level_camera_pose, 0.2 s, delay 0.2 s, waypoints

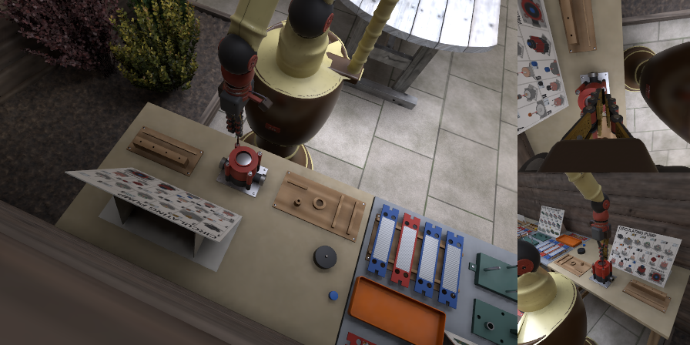R -3 736 482, 1 100 -1, 45 1 89, 4. Base. Camera 1756, 8 91 42, 100 -8 0
R499684370501600499545501589004 B500500500

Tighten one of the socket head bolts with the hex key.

R501684371500600499599501514000
